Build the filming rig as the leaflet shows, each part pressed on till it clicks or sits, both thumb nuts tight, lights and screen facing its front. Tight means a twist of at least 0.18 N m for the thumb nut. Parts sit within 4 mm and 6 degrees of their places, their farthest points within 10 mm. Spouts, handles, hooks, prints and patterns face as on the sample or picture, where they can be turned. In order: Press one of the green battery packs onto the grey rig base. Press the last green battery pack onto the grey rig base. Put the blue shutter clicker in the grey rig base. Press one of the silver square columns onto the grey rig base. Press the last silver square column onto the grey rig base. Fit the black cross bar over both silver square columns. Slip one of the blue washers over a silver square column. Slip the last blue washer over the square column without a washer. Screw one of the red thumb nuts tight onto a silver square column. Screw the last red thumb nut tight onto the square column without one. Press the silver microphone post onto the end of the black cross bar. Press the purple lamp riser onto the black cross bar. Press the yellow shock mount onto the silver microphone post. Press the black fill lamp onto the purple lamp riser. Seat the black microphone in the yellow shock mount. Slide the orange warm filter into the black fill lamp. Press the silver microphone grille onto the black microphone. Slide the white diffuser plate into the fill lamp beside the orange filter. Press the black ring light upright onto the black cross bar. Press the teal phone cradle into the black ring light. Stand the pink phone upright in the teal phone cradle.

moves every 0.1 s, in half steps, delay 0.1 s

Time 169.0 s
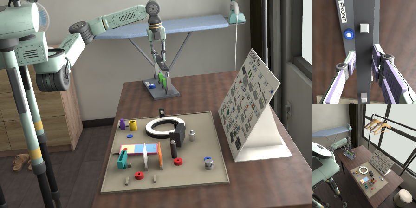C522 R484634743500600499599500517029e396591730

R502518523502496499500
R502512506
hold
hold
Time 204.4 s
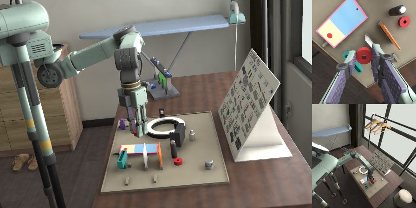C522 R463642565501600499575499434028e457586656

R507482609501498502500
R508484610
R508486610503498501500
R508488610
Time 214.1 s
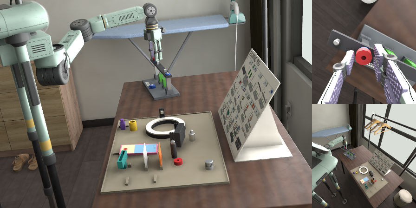C522 R478641775500600500571500429036e392590750

R500500500500392500500
R500500500500390500500
R500498500500390500500e499492498
R498500501500390500500
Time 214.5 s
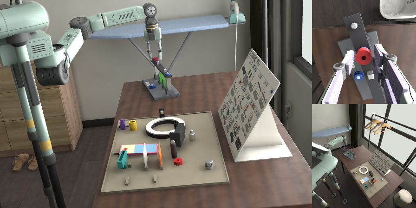C522 R478641775500600500600500504036e392588749

R500502500500392500500
R500500500500392500500
R500498500500394500500
R500500500500414500500
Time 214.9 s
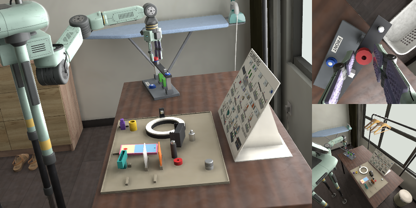C522 R478641776500600500564500576036e392585748

R500500500500438500500
R500500500500468500500
R500500500500490500500
hold
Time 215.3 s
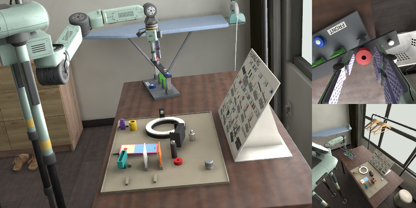C522 R478641776500600500521500598036e392583747

R500500500500500500483
hold
R500502500
hold
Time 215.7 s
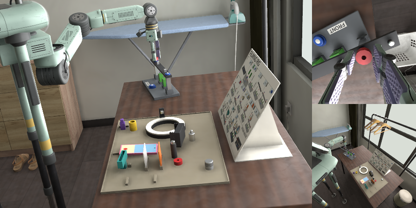C522 R478641776500600500520500598031e392583747

hold
hold
hold
hold
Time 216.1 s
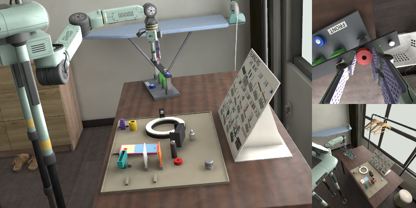C522 R478641775500600500521500598028e392583747

hold
hold
R500502500500546500500
R500502500500592500500
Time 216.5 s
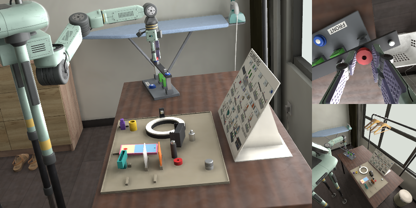C522 R478641775500600500521500598027e392583747

R500502500500608500500
R500502500500612500500
R500502500500608500500
R500502500500610500500
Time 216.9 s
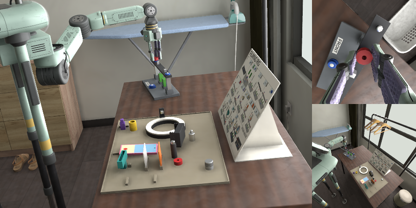C522 R478641775500600500582500558027e392586748

R500502500500612500500
R500502500500612500500
R500502500500610500500
R502502499500610500500
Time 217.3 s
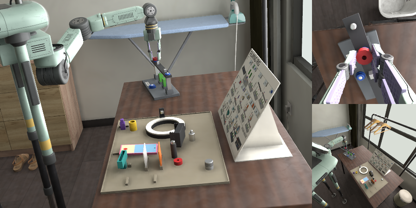C522 R478641776500600500598500478027e392589749

R502502499500612500500
R502500499500610500500
R500500500500608500500
R500500500500610500500
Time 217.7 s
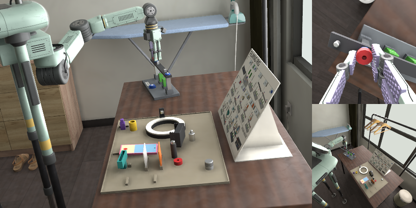C522 R478641776500600500549500413027e392592750

R500500500500610500500
R500500500500608500500
R500500500500608500500
R500500500500610500500
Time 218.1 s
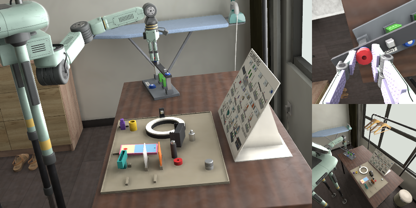C522 R478641776500600500469500405027e392594751

R500500500500610500500
R500500500500608500500
R500500500500610500500
R500500500500610500500
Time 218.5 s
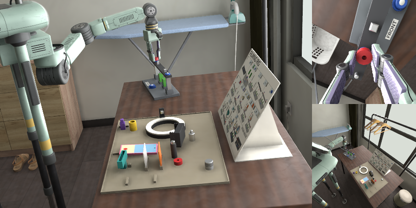C522 R478641776500600500409500458027e393596751

R500500500500610500500
R500500500500612500500
R500500500500610500500
R500500500500606500500
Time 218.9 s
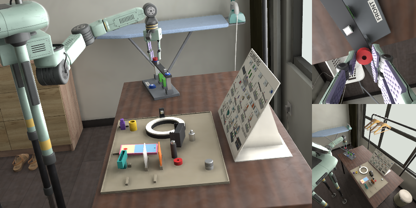C522 R478641776500600500408500539027e393597751

R500500500500588500500
R500500500500562500510
R500500500500534500508
hold
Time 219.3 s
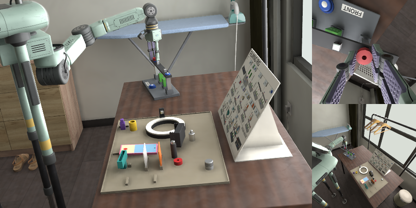C522 R478641775500600500451500587028e393598751

hold
hold
hold
R500500500500454500500
R500500500500408500500
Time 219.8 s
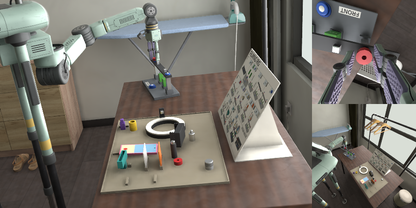C522 R478641776500600500455500589036e393598751

R500500500500390500500
R500500500500392500500
R500500500500392500500
R498500501500388500500e500498500
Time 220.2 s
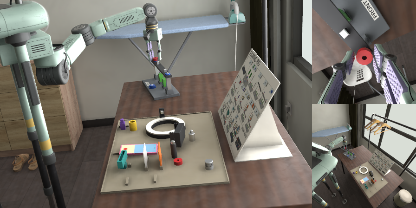C522 R478641775500600500406500535036e393597751

R498500501500392500500
R500500500500390500500
R500498500500392500500
R500498500502390499500
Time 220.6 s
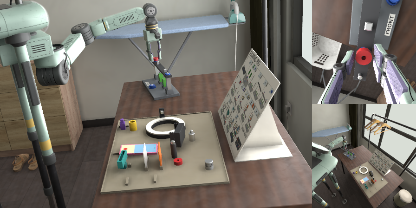C522 R478641776500600500411499454036e393596751

R500500500500392500500
R500502500500388500500
R500500500500392500500
R500498500500392500500
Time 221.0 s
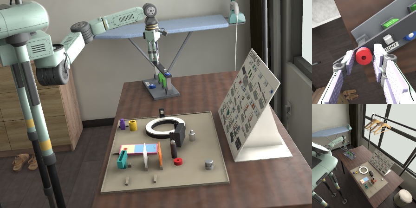C522 R478641776500600500475500403036e392594751

R500500500500392500500
R500502500500392500500
R500500500500390500500
R500500500500392500500e499494498
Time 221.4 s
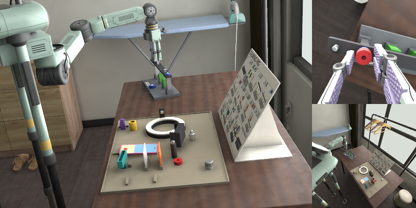C522 R478641775500600500554500416036e392591750

R500500500500390500500
R500500500500390500500
R500498500500392500500
R500500500500392500500
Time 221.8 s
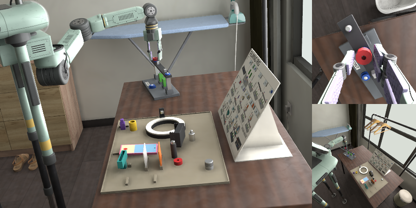C522 R478641776500600500599500484036e392589749

R500500500500390500500
R500500500500390500500
R500500500500392500500
R500500500500396500500
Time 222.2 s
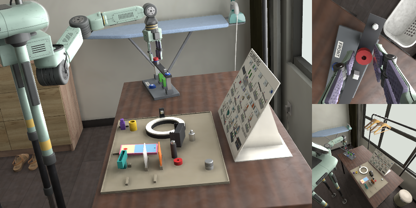C522 R478641776500600500578500562036e392586748

R500500500500414500500
R500500500500438500483
R500500500500466500500
R500502500
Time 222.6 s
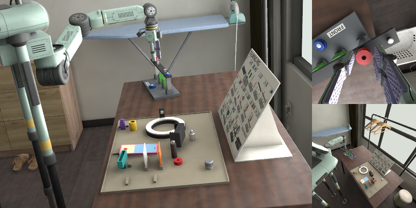C522 R478641776500600500525500597034e392583747

hold
hold
R500502500500546500500
R500502500500592500500
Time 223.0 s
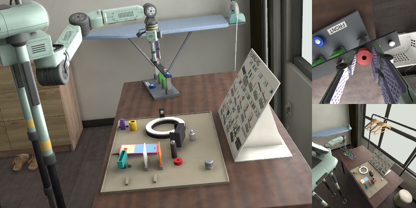C522 R478641775500600500521500598028e392583747

R500502500500610500500
R500502500500612500500
R500502500500608500500
R500502500500608500500
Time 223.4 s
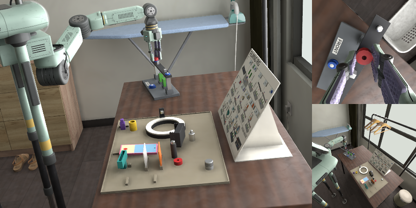C522 R478641776500600500582500557027e392586748

R502502499500608500500
R502502499500610500500
R502502499500612500500
R500500500500608500500
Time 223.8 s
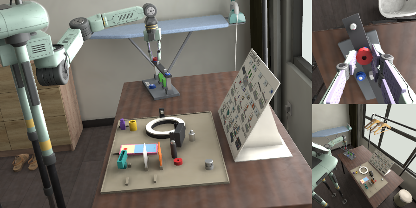C522 R478641776500600500597500477027e392589749

R500500500500610500500
R500500500500612500500
R502500499500610500500
R500500500500608500500
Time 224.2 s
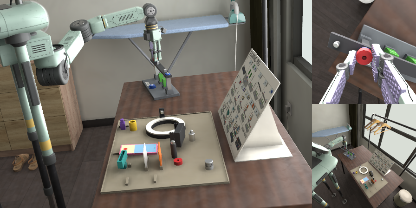C522 R478641776500600500548500412027e392592750

R500500500500608500500
R500500500500608500500
R500500500500608500500
R500500500500610500500
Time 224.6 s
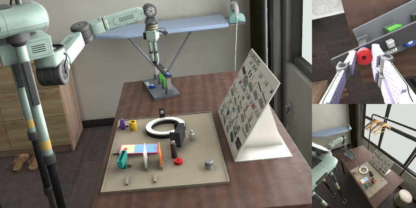C522 R478641776500600500469500405027e392594751

R500500500500610500500
R500500500500610500500
R500500500500610500500
R500500500500610500500
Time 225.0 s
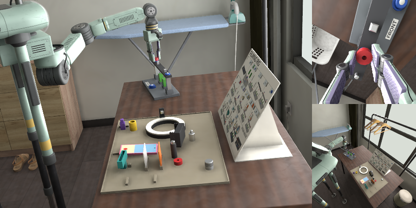C522 R478641776500600500409500459027e393596751

R500500500500608500500
R500500500500610500500
R500500500500608500500
R500500500500604500500
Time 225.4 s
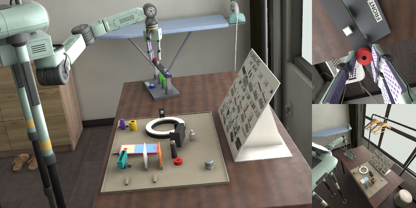C522 R478641776500600500408500540027e393597751

R500500500500586500500
R500500500500564500510
R500500500500534500508
R500500500500510500500
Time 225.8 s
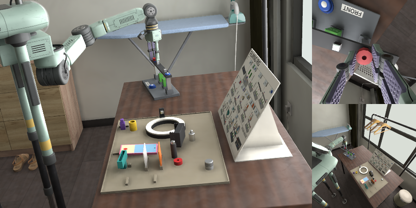C522 R478641775500600500451500587028e393598751

hold
hold
hold
R500500500500454500500
R500500500500408500500
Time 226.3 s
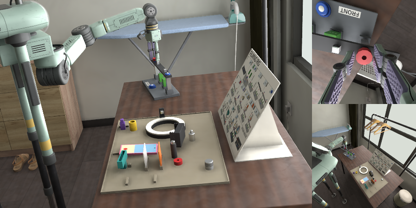C522 R478641775500600500455500589036e393598751

R500500500500392500500
R500500500500392500500
R500500500500392500500
R500500500500392500500e500500500
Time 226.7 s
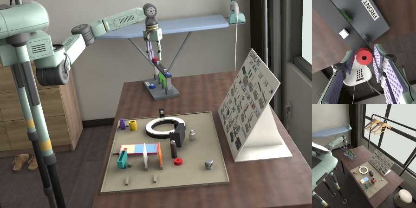C522 R478641775500600500406500534036e393597751

R500500500500390500500
R500500500500388500500
R500500500500390500500
R500498500500390500500
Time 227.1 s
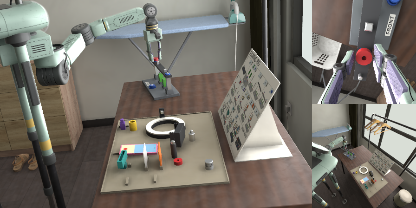C522 R478641775499600500411499454036e393596751

R500498500502390499500
R500500500502392499500
R498502501500394500500
R499500503500390500500
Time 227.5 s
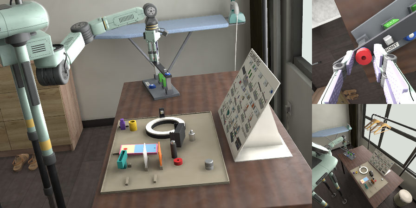C522 R478641775500600500474500403036e392594751

R500500500500390500500
R502500499500390500500
R500500500500394500500
R500500500500390500500
